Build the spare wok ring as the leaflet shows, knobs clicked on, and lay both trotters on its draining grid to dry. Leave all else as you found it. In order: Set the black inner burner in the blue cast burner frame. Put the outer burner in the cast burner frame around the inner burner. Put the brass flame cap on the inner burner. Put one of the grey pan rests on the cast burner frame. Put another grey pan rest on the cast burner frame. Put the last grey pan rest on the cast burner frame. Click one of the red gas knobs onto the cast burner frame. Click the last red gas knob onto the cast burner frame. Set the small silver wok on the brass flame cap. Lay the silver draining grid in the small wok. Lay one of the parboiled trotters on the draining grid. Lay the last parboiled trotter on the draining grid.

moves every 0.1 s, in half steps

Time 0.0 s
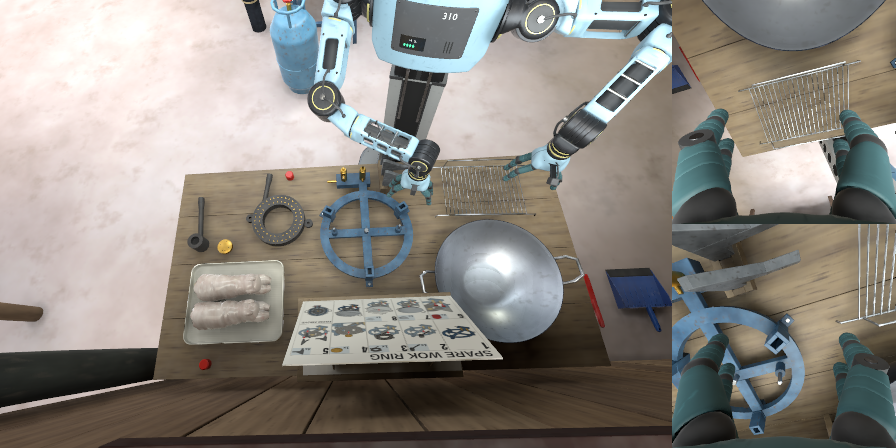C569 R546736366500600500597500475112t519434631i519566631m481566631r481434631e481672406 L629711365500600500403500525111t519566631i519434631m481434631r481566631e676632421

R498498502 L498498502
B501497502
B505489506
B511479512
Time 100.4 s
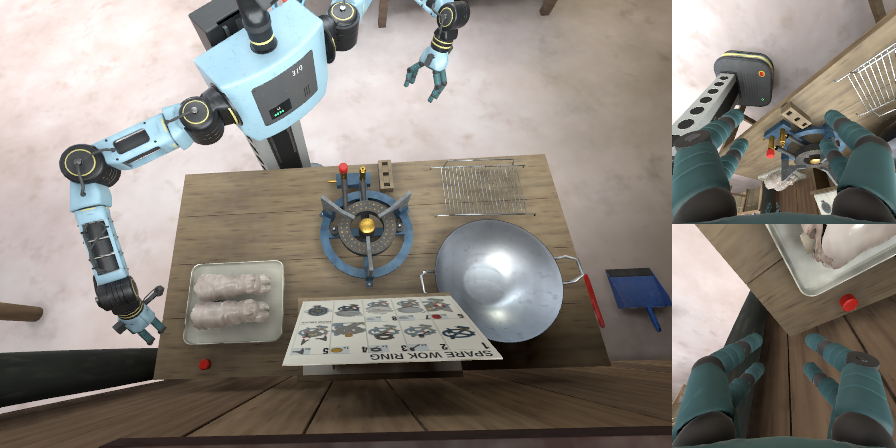C569 R349730258481591465588500452044t518470631i519530631m481530631r481469631e344654348 L558709449477594475572499431083t518550631i519450631m481451631r481550631e521653521

R500548502e500550500 L500548502e500550500
R500550500e500550500 L500550502e500550500
R500546500e500548500 L500546500e500548500
R500548500e500548500 L500548500e500548500
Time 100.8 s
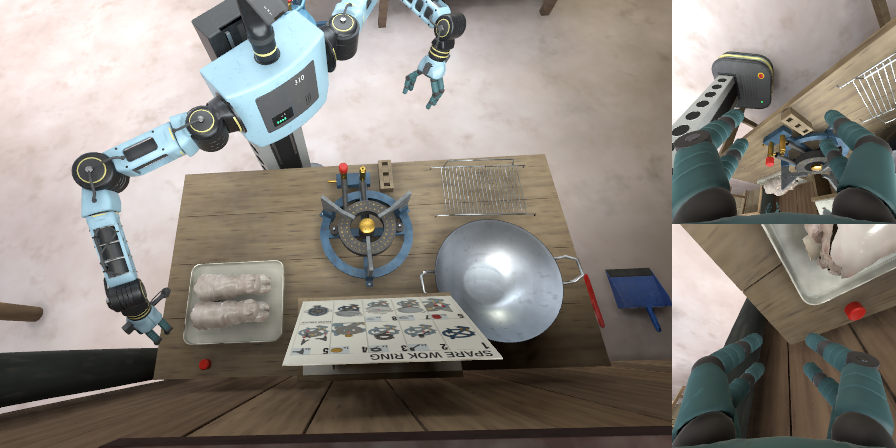C569 R349739258481591465588500452044t518470631i519530631m481530631r481469631e344662348 L558717449477594474572499431083t518550631i519450631m481451631r481550631e521661521

R500546502e500550500 L500548500e500550500
R500546502e498554502 L500548502e500554500
R498538502e497552505 L500540502e498554500
R498526500e498538502 L500526502e500540500
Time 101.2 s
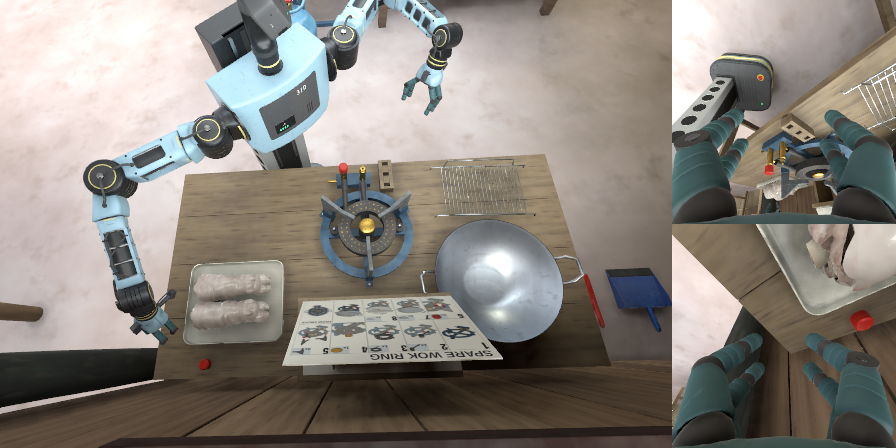C569 R349746258481591465588500452044t518470631i519530631m481530631r481469631e344671348 L558725449477594475572499431083t518550631i519450631m481451631r481550631e521670521

hold
hold
R500500502
R500500502
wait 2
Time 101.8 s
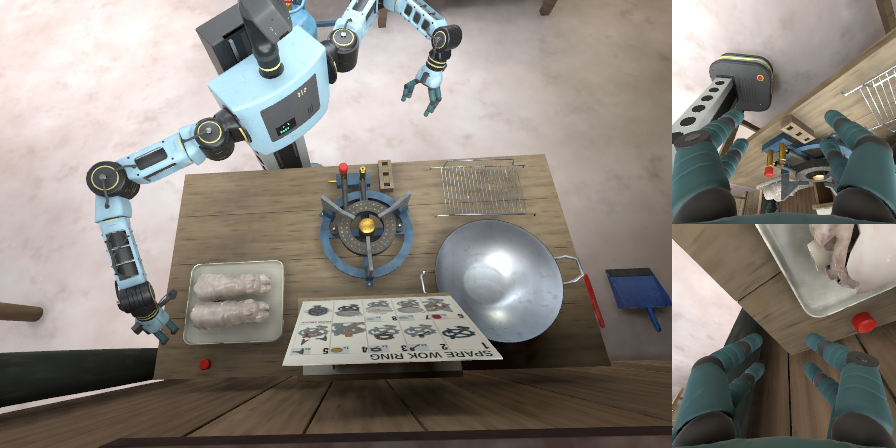C569 R349747258481591465588500452044t518470631i519530631m481530631r481469631e343673348 L558726449477594474572499431083t518550631i519450631m481451631r481550631e521673521

R508498492
R518498482
R540496460
R560498439
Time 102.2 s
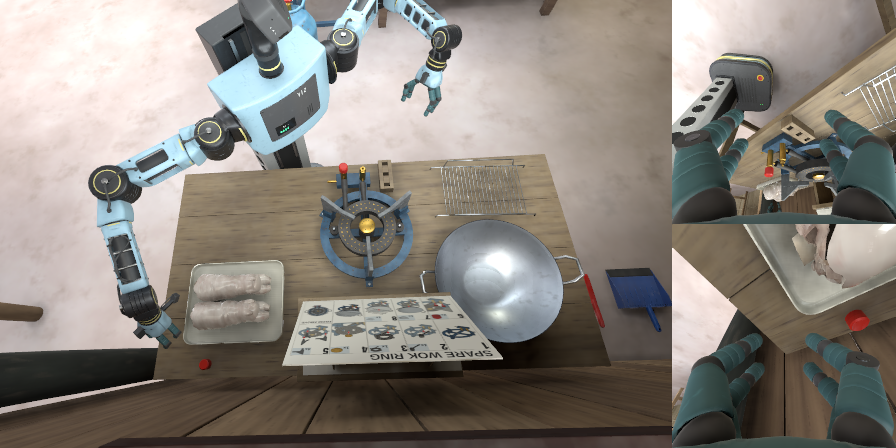C569 R353746254481592465588500452044t518470631i519530631m481530631r481469631e345674345 L558726449477594474572499431083t518550631i519450631m481451631r481550631e521673521

R581500414500498500500
R596504399
R598512398498498500500
R590522408498498500500
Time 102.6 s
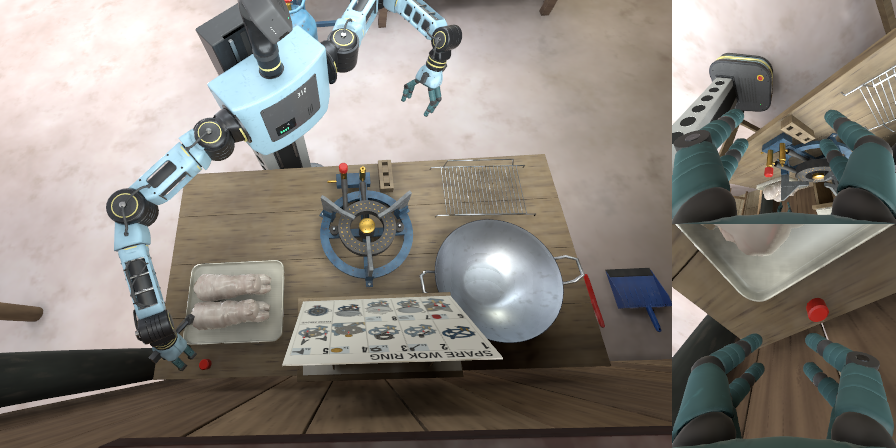C569 R368748238481592465588500452044t518470631i519530631m481530631r481469631e357679331 L558726449477594475572499431083t518550631i519450631m481451631r481550631e521673521

R569534431
R547542453
R527542475
R512534489
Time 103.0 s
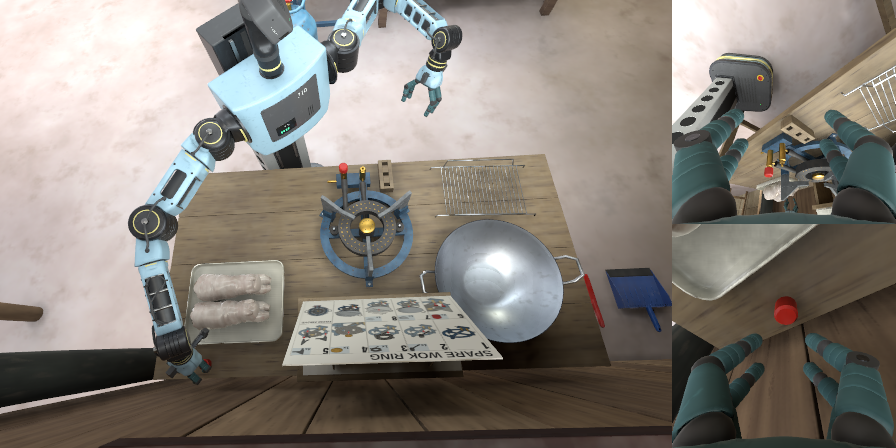C569 R375754230481592465588500453044t518470631i519530631m481530631r481469631e369684322 L558726449477594475572499431083t518550631i519450631m481451631r481550631e521673521

R503520497
hold
hold
hold
hold
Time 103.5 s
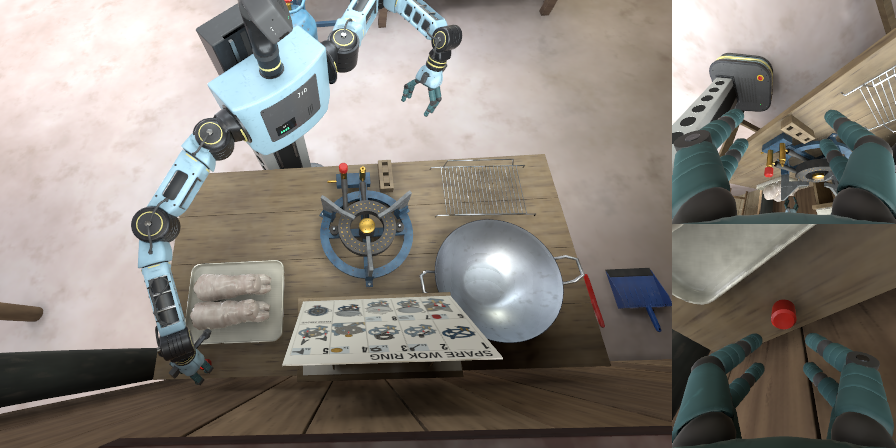C569 R376756230481591464588500453044t518470631i519530631m481530631r481469631e370685322 L558726449477594475572499431083t518550631i519450631m481451631r481550631e521673521

R500514502
R500528500498498500500
R500542500
R498548500t500506500i500495500m500495500r500505500
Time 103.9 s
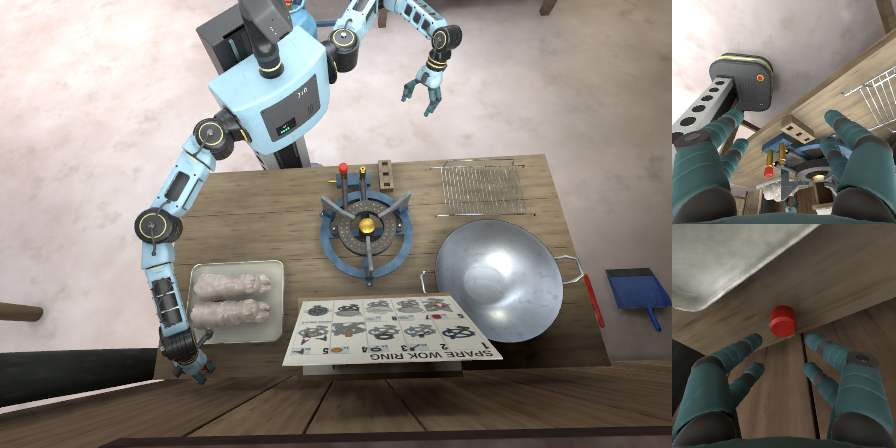C569 R376761230481591464589500454044t518470631i519530631m481530631r481469631e371686321 L558726449477594475572499431083t518550631i519450631m481451631r481550631e521673521

R498542502
R498530502t500506500i500495500m500495500r500505500
R500516502t500506500i500495500m500495500r500505500
R500508502t500506500i500495500m500495500r500505500
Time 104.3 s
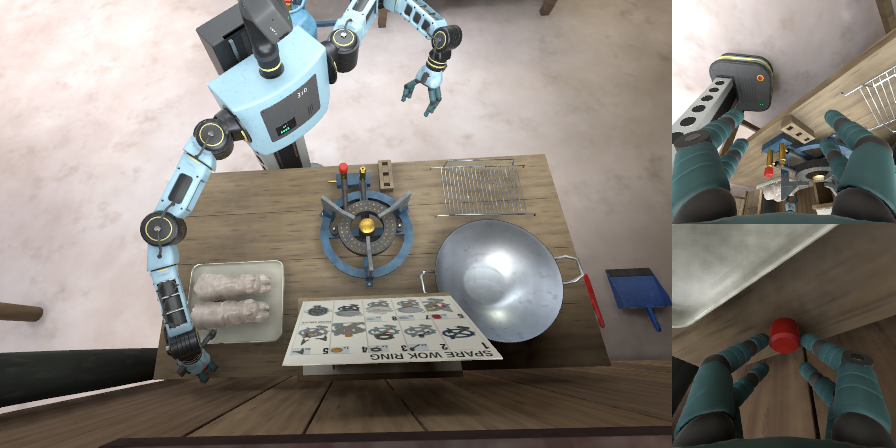C569 R376766230481591464589500454030t518478631i519524631m481524631r481475631e373689321 L558726449477594475572499431083t518550631i519450631m481451631r481550631e521673521

Rt500506500i500495500m500495500r500505500
Rt500500499i500500499m500495500r500505500
Rm500495500r500505500
Rm500495500r500505500
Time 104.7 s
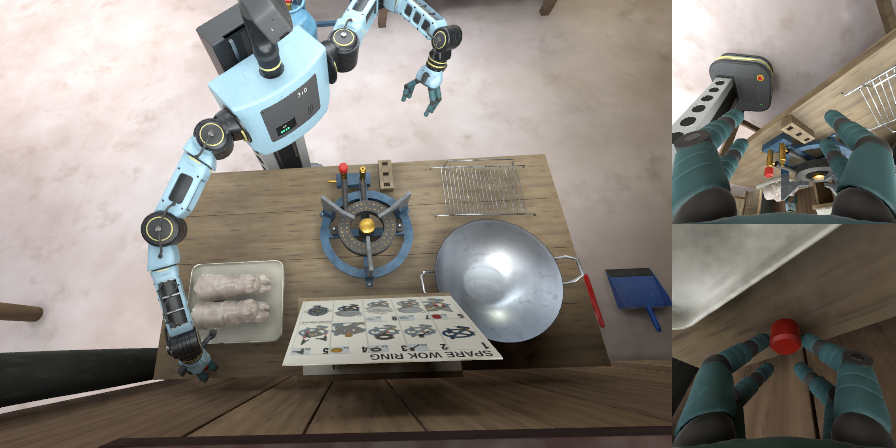C569 R376766230481591464589500454030t518479631i519525631m481518631r481481631e374689321 L558726449477594475572499431083t518550631i519450631m481451631r481550631e521673521

Rm500495500r500505500
Ri500501501m500495500r500505500
Rt500499501m500495500r500505500
Rm500495500r500505500
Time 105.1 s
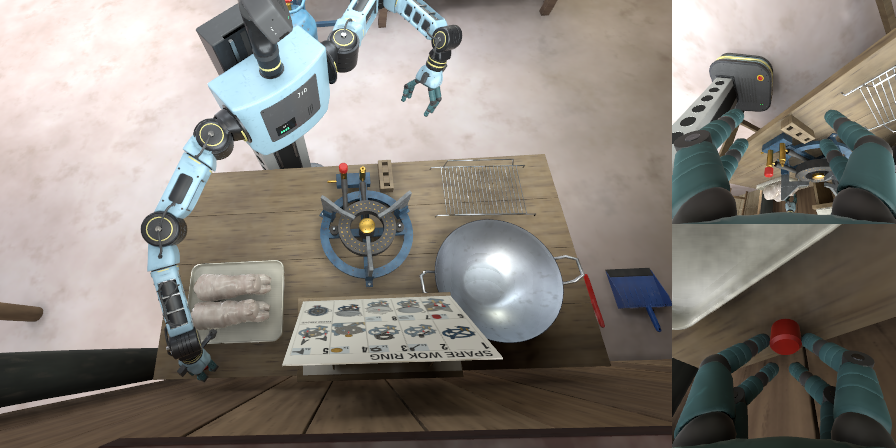C569 R376766230481591463589500454032t518478631i519526631m481513631r481487631e374689321 L558726449477594475572499431083t518550631i519450631m481451631r481550631e521673521

Rm500495500r500505500
Rm500495500r500505500
Rm500495500r500505500
Rm500495500r500505500
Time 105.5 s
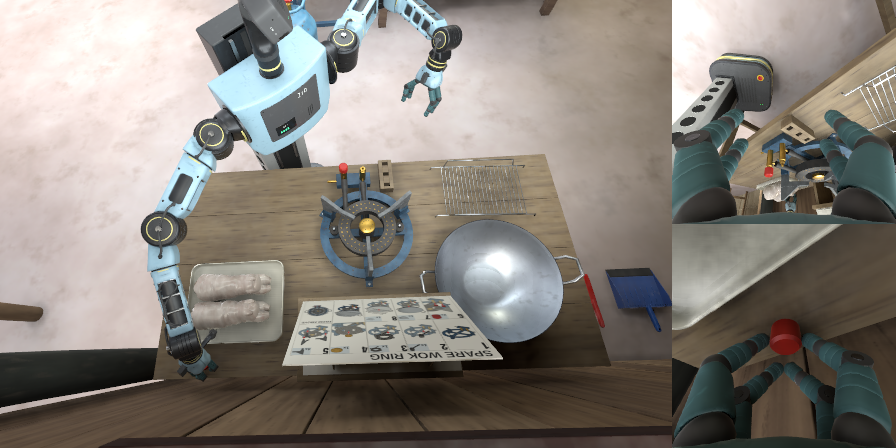C569 R376766230481591463589500454032t518477632i519526631m481507631r481492631e374689321 L558726449477594475572499431083t518550631i519450631m481451631r481550631e521673521

Rt500518493i500473490m500477487r500523487
Rt500506500i500494500m500497500r500503500
Rt500507498i500490497m500489495r500511495
Rt500523489i500465482m500467476r500533476
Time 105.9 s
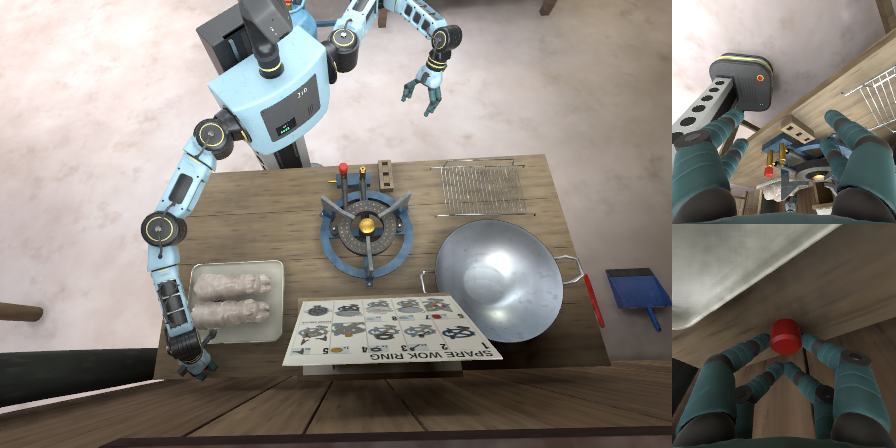C569 R376766230481591463589500454027t518481631i519523631m481505631r481494631e374689321 L558726449477594475572499431083t518550631i519450631m481451631r481550631e521673521

R500492502t500537476i500448459m500453450r500547450
R501480504500498500500t500539472i500445450m500452441r500548441
R507458511500490500500t500538473i500445449
R513436522500482500500t500537474
